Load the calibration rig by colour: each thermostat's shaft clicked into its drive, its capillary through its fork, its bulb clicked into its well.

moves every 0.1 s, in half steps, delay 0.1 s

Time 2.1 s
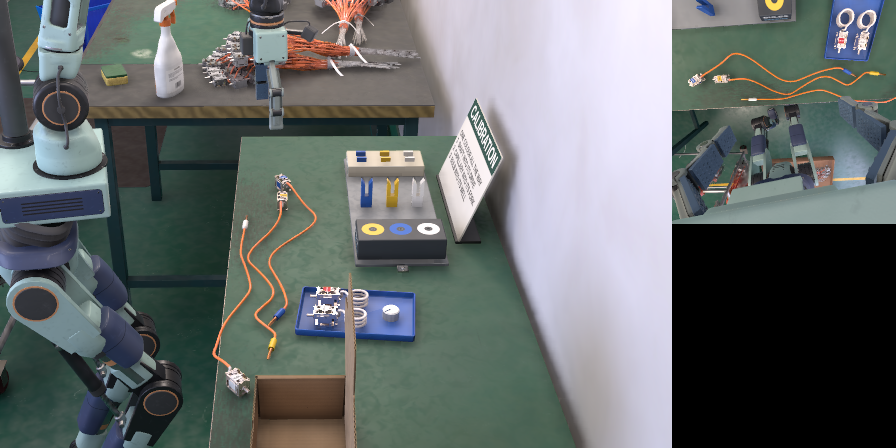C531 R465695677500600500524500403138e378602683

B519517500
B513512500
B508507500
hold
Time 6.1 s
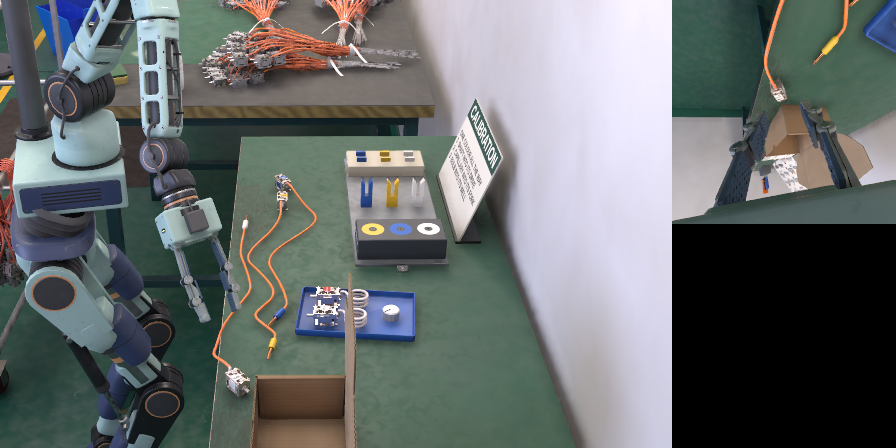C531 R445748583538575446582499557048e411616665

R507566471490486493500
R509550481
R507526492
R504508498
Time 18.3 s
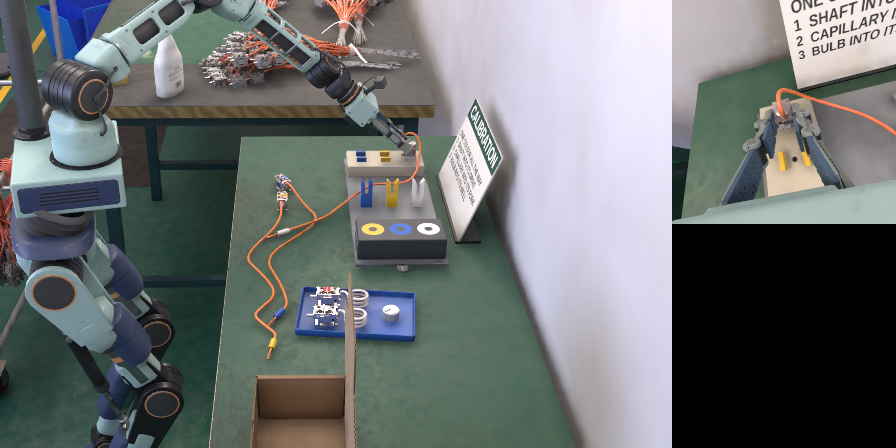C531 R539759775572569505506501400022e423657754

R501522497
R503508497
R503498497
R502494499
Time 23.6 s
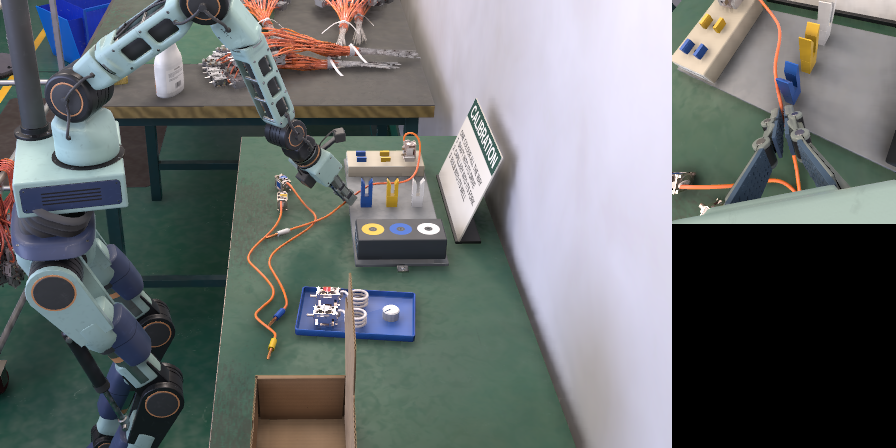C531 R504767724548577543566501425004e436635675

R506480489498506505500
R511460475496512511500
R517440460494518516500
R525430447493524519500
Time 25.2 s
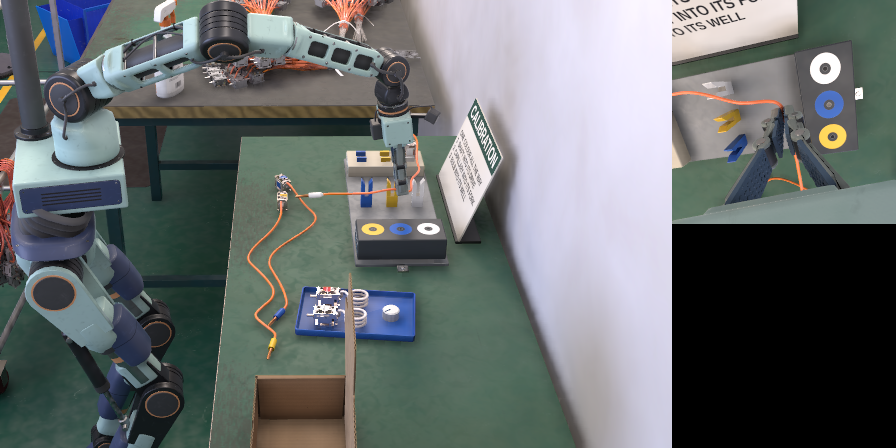C531 R534747699512599505510504401004e445653668

R514498492
hold
hold
hold
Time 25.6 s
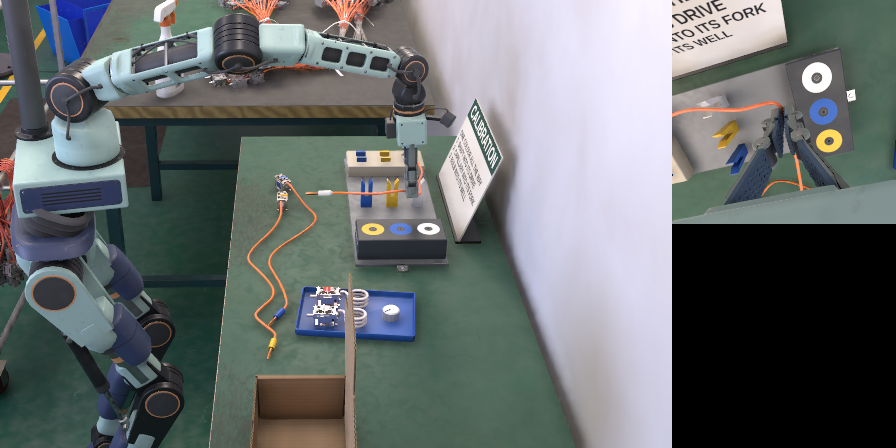C531 R538747697508600501504501400004e449659673

hold
hold
hold
R496522500
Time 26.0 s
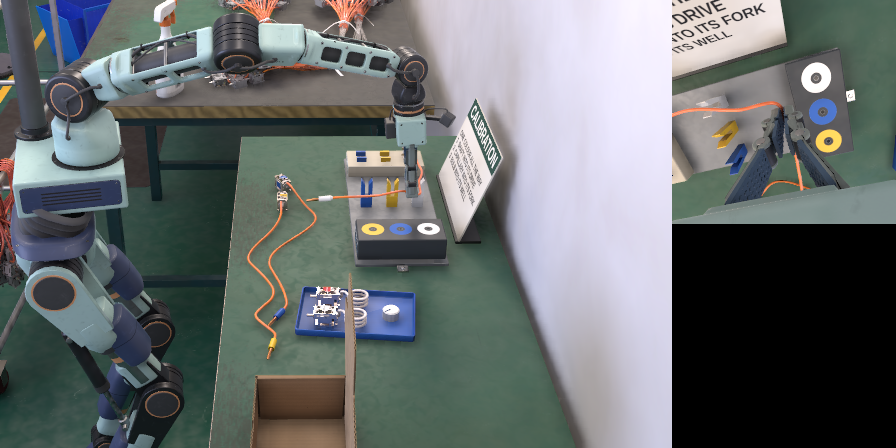C531 R538747697508600501504501400004e449659673

R492546501
R496562502
R503564503
R509560505
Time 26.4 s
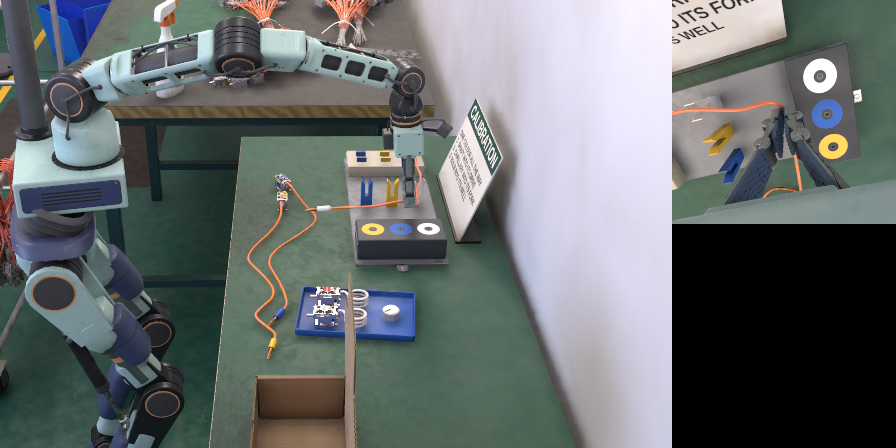C531 R537757698508600502504501400004e451663673

R510556508
R509536520
R505518526500502500518
R502504519
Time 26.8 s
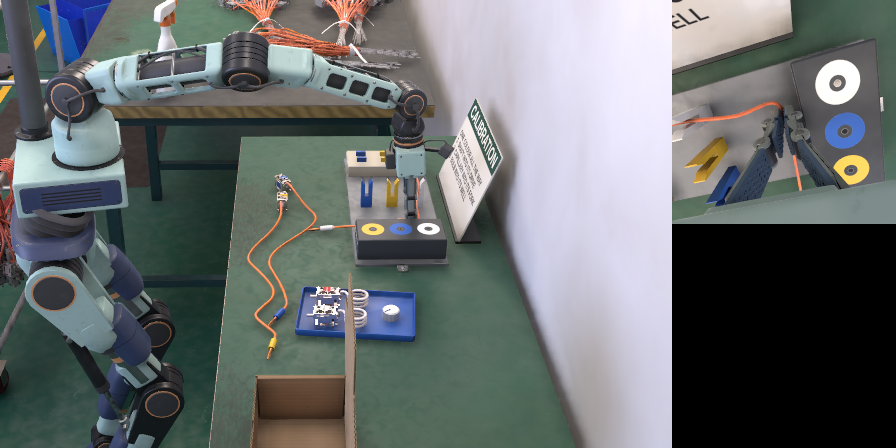C531 R539767700508600501504501400005e453669677

R500500509e500502500
Re500502496
hold
hold
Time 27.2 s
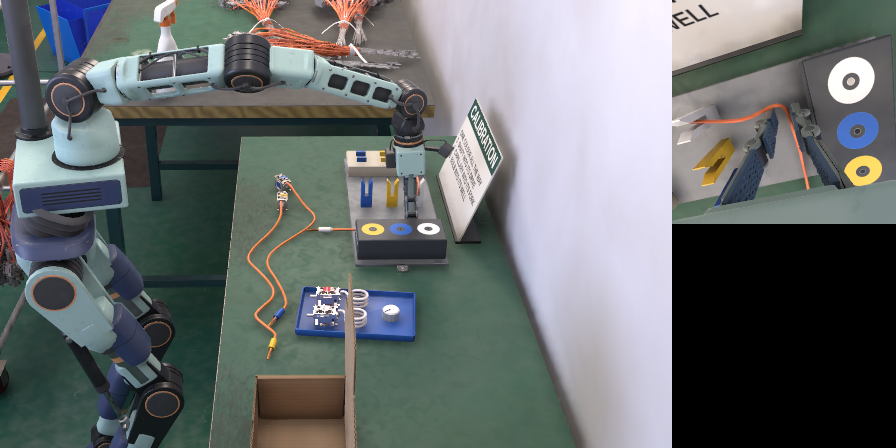C531 R539767702508600501503501400022e453670677

hold
hold
hold
R499500503
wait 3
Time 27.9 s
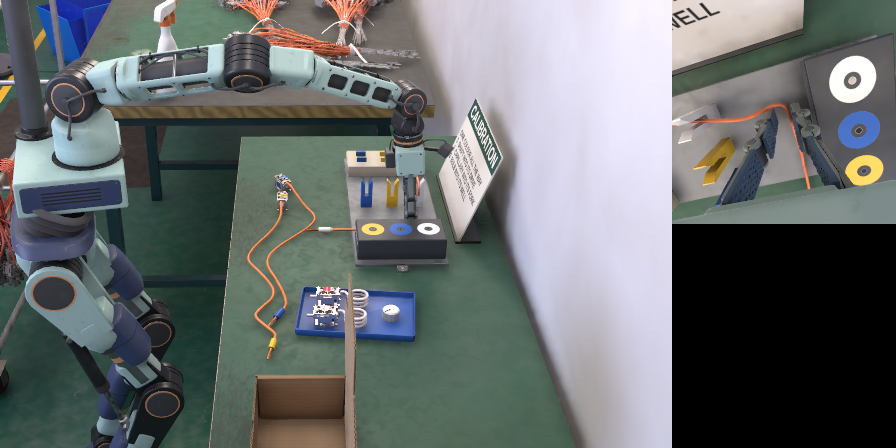C531 R539767703508600501503501400022e453670677

R499472498
R496444500498500501510
R479420498499502507500
R457416497500506515500
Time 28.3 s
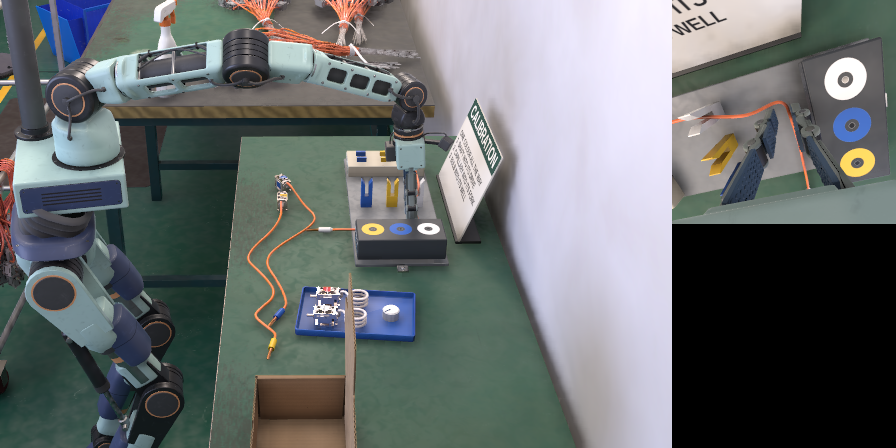C531 R538759702508600501503501400024e452664677

R431432494501510526500
R406458492500514533500e488476483
R395490490501512537500
R390510490502510539500
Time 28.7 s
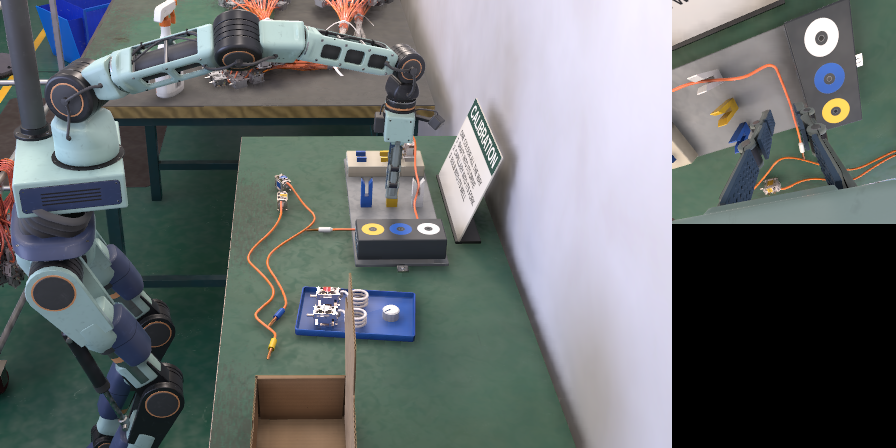C531 R525747701492600501496501400032e449657675

R397536491502506539500
R414554495502504534500
R443560495502502523500
R471548500500502511500
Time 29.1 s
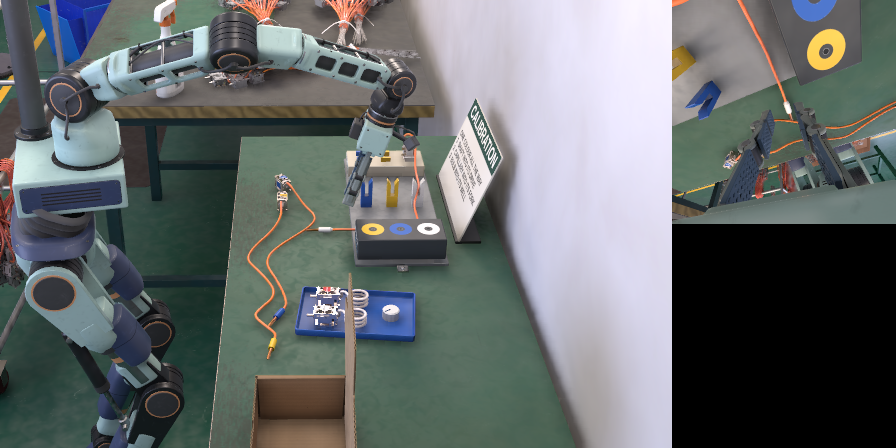C531 R502755699465594503491500400032e449660670

R487528501
R496510500501500502500
hold
hold
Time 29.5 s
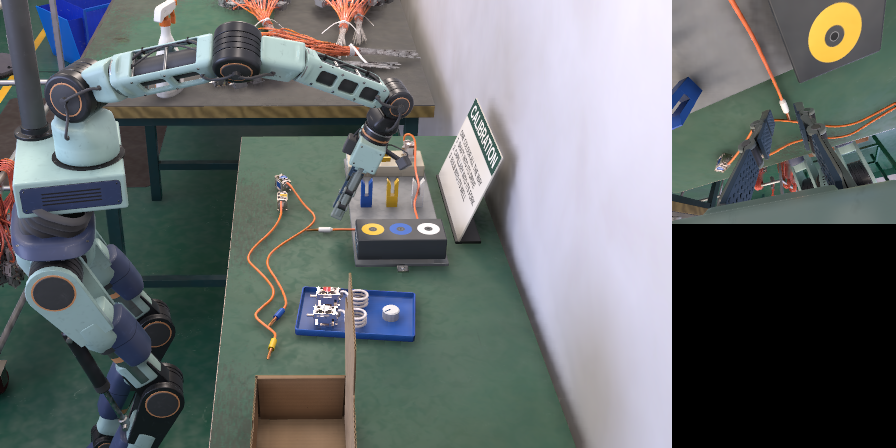C531 R500760699462592504490500400032e449662670

R491518504500496496500
R481534506501494493500
R476542504499496494500e494496481
R479542503500498496500
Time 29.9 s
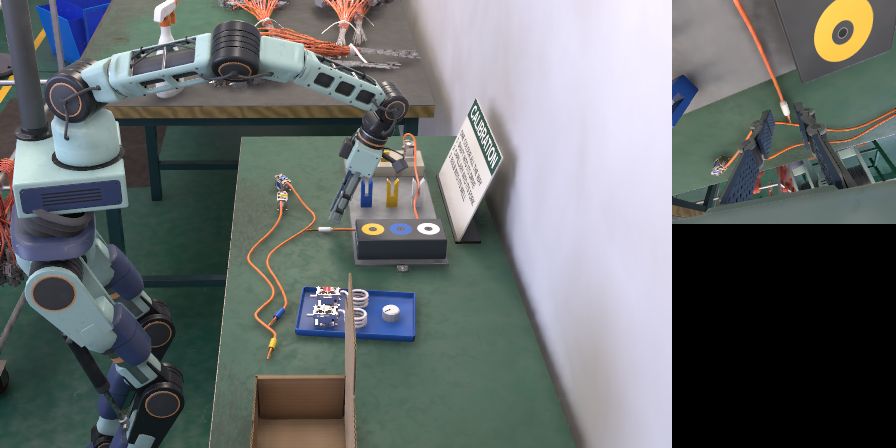C531 R497765700465594503493501400032e448660667

R486536502
R492526501
R496514500
hold
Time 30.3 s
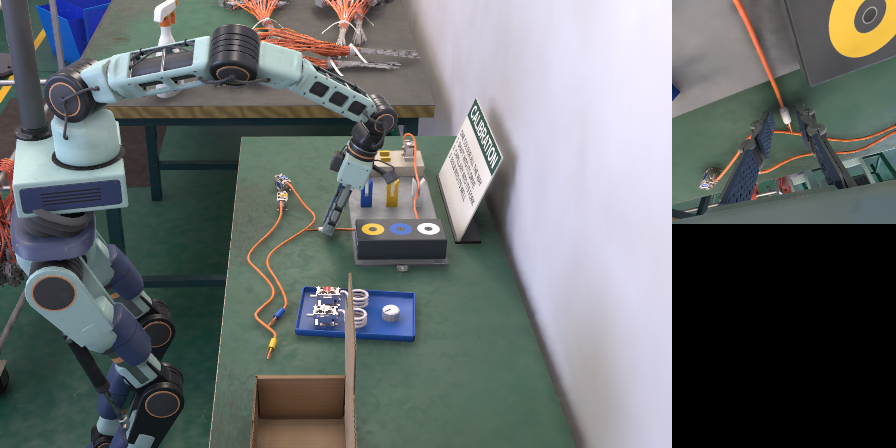C531 R494772701466594503494501400032e448662666

hold
R500500500500500500468
hold
hold
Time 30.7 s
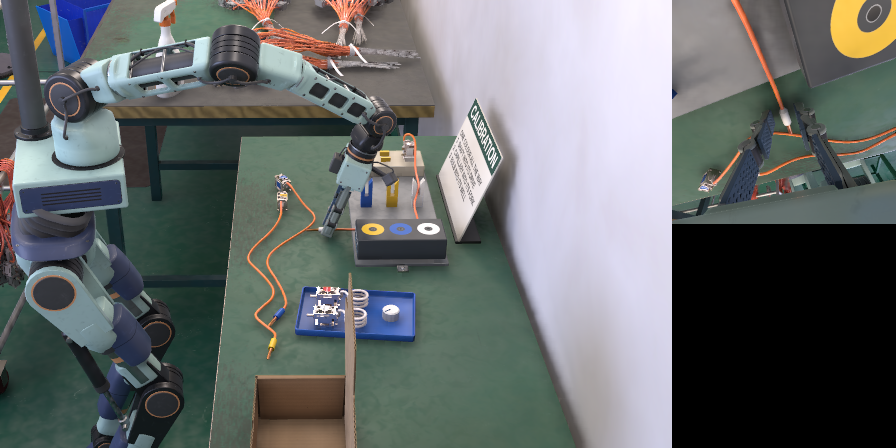C531 R494772700466594503494501400026e448662666

hold
hold
hold
hold
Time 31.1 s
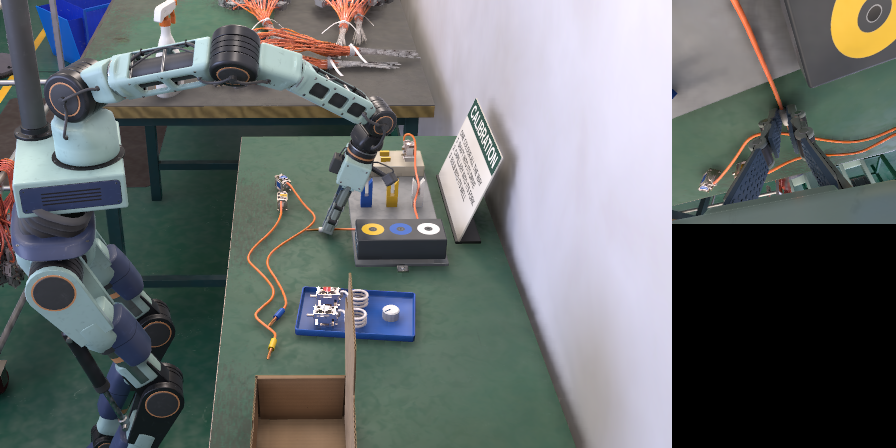C531 R494772700466594503494501400011e448662666

hold
R500492500499492503500
R502484499498482505500
R503478501497474508500
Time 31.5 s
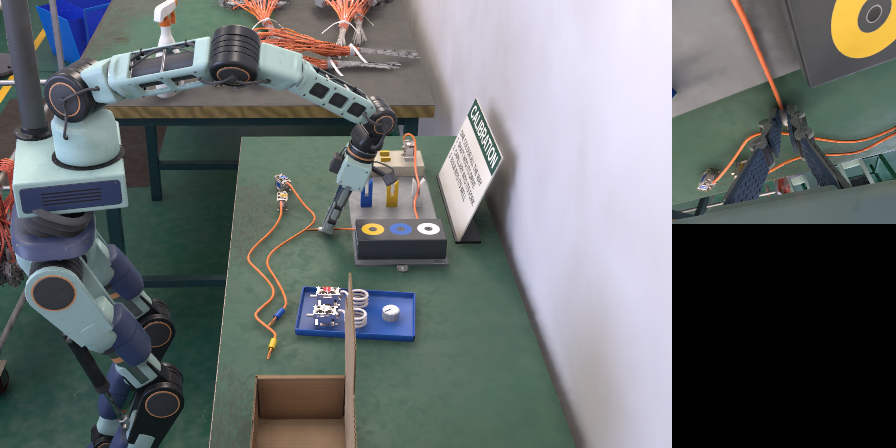C531 R494771700465594502498501400010e449662668

R503476501496468511500
R504472498496464511500
R504472498496464511500
R504472498496464511500
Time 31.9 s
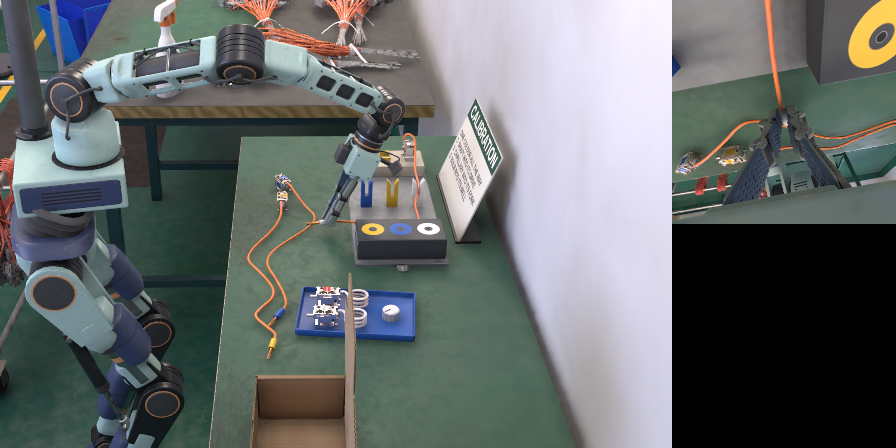C531 R495765700459591490522499402010e451664675

R504472500496464511500
R504468500496464511500
R508462499499466507500
R524442496504468498500e494476505
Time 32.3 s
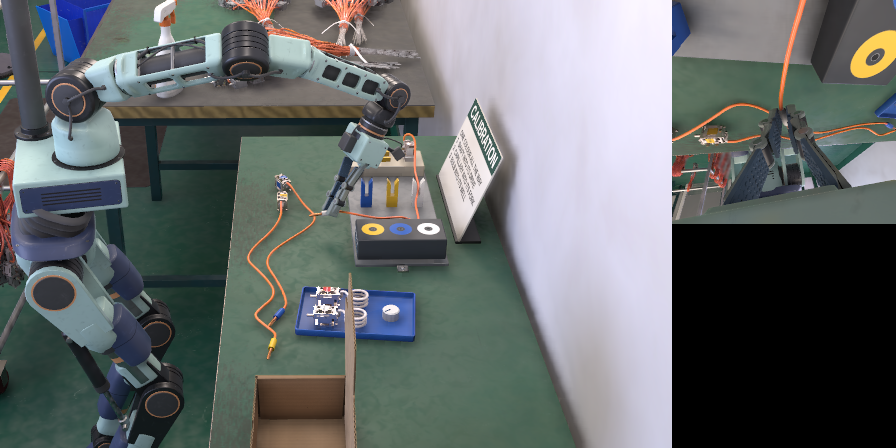C531 R495760700457588478544500410010e452664680

R539422494508474490500e484460489
R551410492514482483500
R554412493517488479500
R557418494519490474500
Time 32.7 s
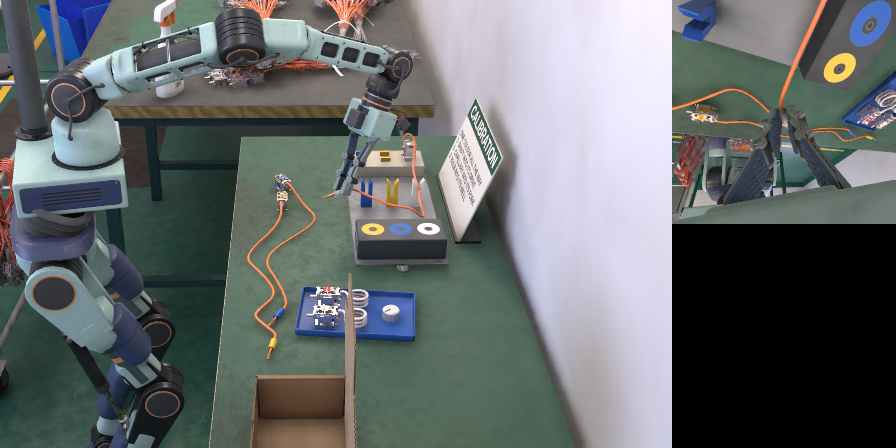C531 R505742699469592477562501421010e448654678

R555430495520494471500
R549454498522500470500
R542480501522504470500
R538494503521506469500e467472447
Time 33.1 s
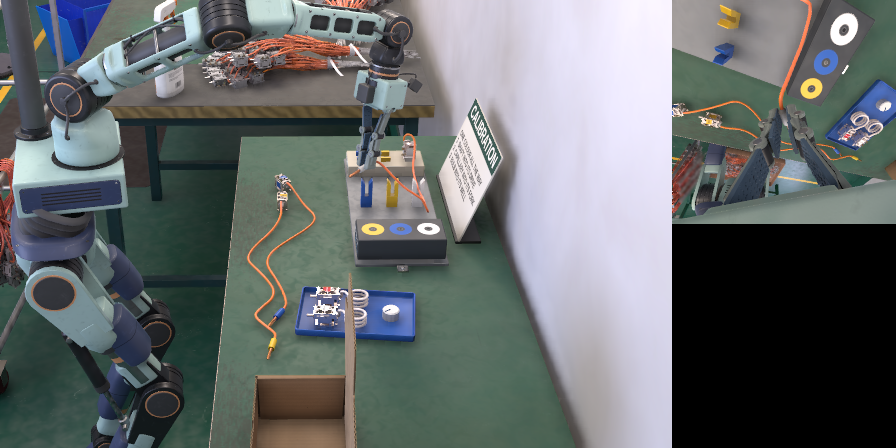C531 R516729698490599491564499423010e441645670

R535498504521508469500e467476445
R535500504521508469500
R535500504521508469500
R537500503521506469500
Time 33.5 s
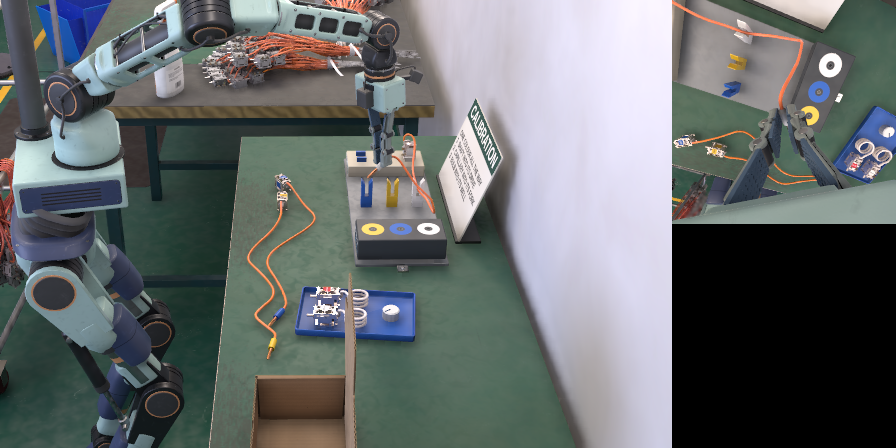C531 R524729699513599506559497419010e434640660

R536500502522506470500
R537500503521508469500
R535498504521508469500
R535498504521506469500
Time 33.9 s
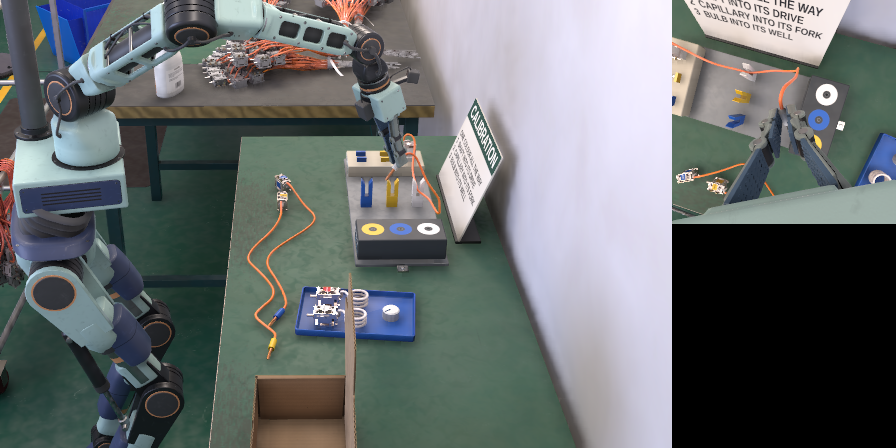C531 R530729700532593518554497416010e430638654

R536500502522506470500
R537500503521508469500
R536500502521508469500
R532506492521506469500
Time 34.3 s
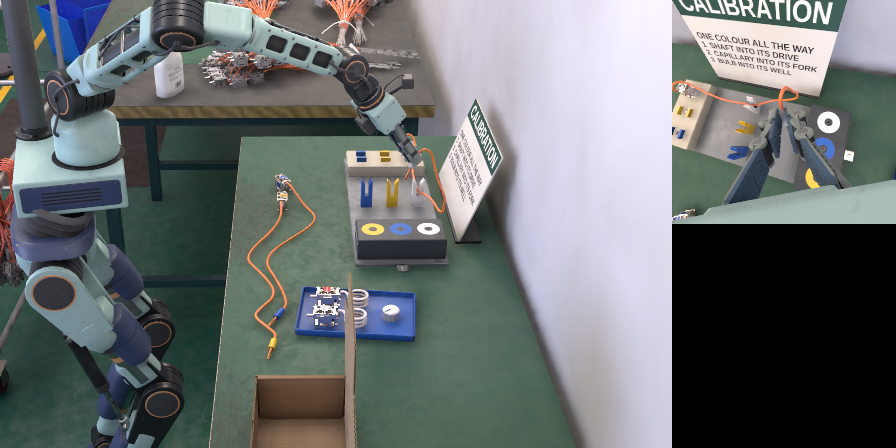C531 R539728700556577530548499412010e426639647

R525518478521506469500
R514536454518504468500
R505554434517502468500
R501564423516502471500e491582425
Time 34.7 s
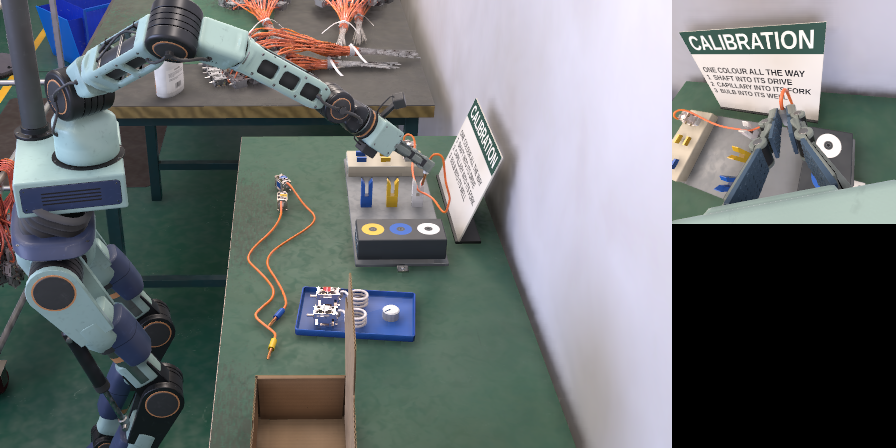C531 R543734694573557537545501411010e424647637

R499564428515502474500
R501554453512500477500
R504540474508500483500
R504520489503502492500
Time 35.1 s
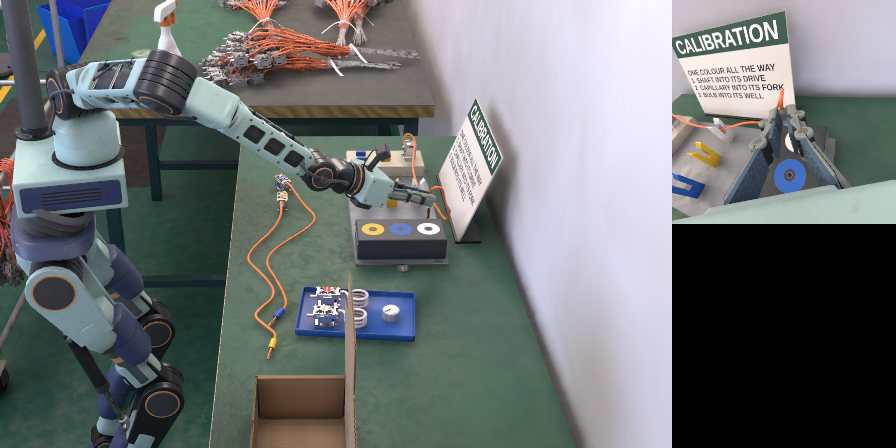C531 R544746681582539542545502411010e422666624

R501506497
hold
hold
R497510499
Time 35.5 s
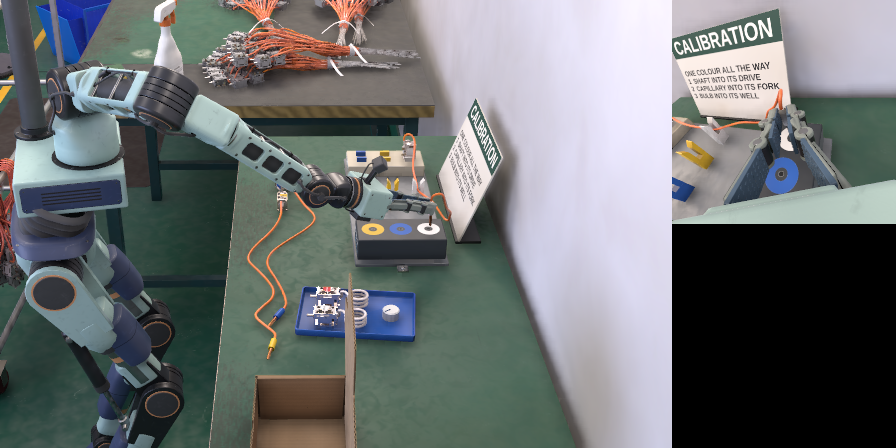C531 R544748680583537542544502410010e422666625

R496520500
R497524499
R500524500
R500524500
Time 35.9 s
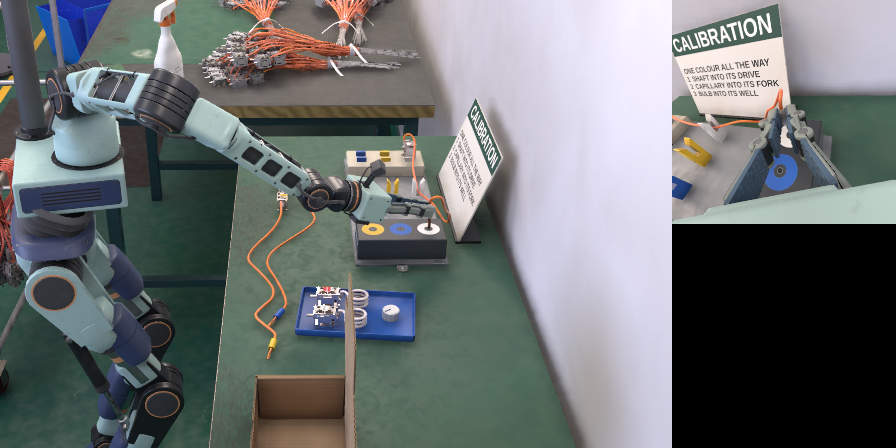C531 R543750680584536542544501410010e423669624

hold
hold
hold
R500516500
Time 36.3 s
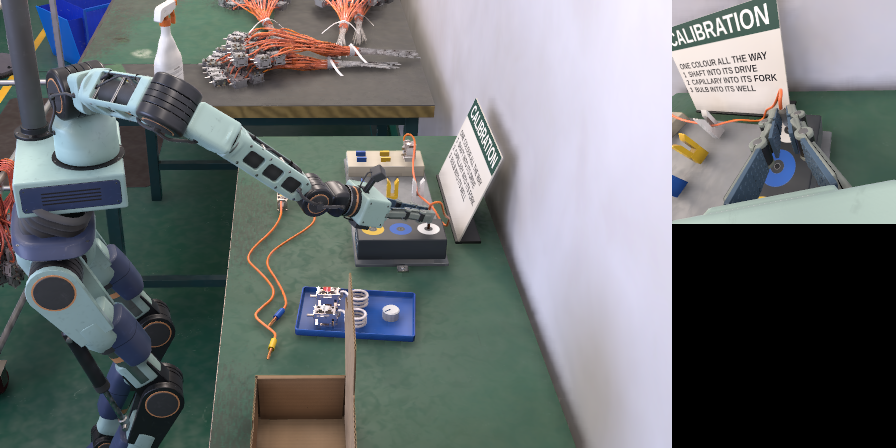C531 R543753680583537541544502410010e424669625

R500530500
R500536500
R500534500
R500538500
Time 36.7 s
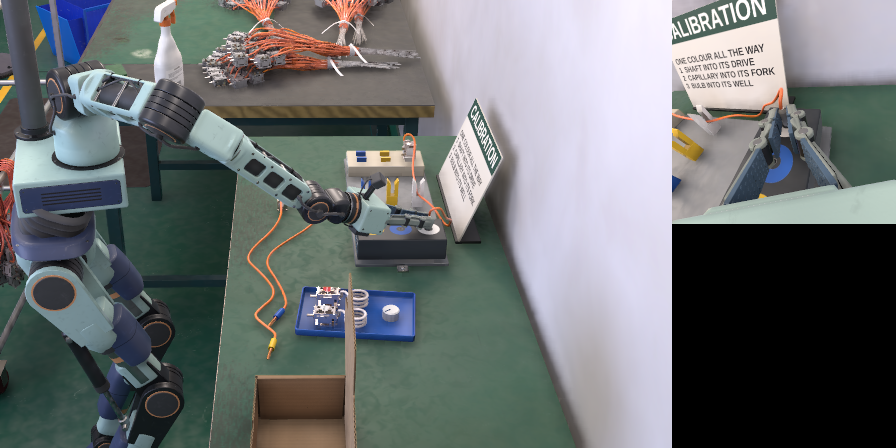C531 R543757680584535542544502410010e425674624

R500548500
R498550501
hold
hold
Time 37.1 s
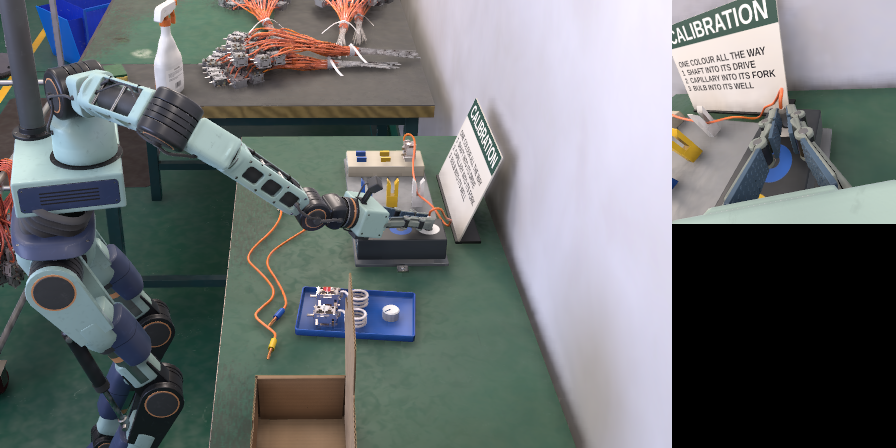C531 R543757680585531542544501410010e425676624

R500534500
R500520500
R500508500
R499498503
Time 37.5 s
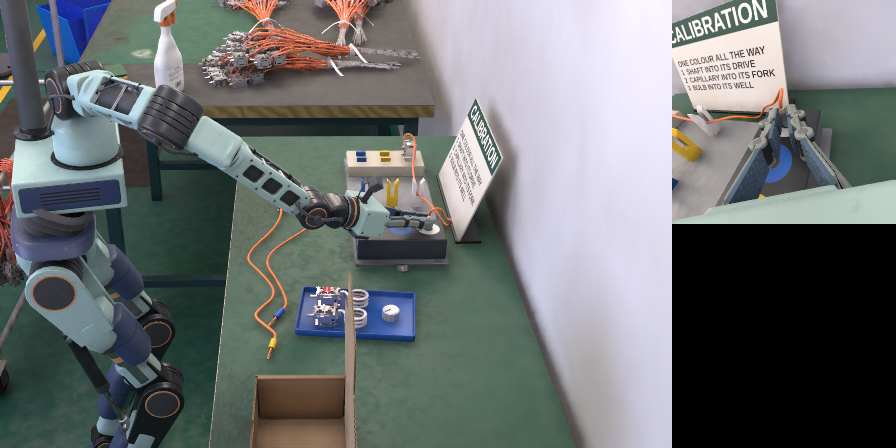C531 R543757680584534542544501410010e425674624

R499496503
hold
hold
R498496501500500500519
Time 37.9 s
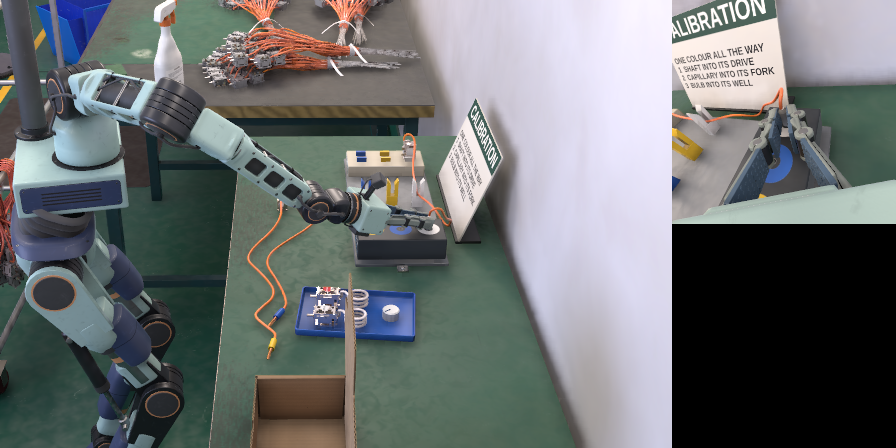C531 R543757680583537541544502410010e425672625

hold
hold
hold
hold
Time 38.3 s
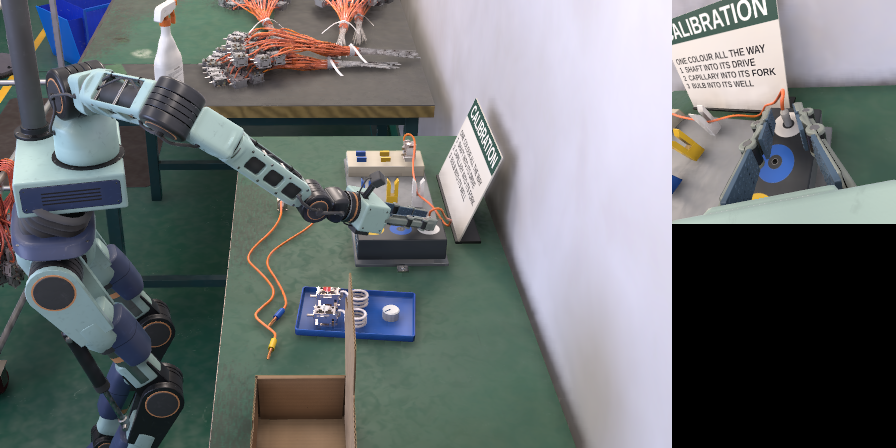C531 R543756680583537541544502410030e425671625

hold
R490496493
R468486483
R451476478498502505519
R442474482496510515500
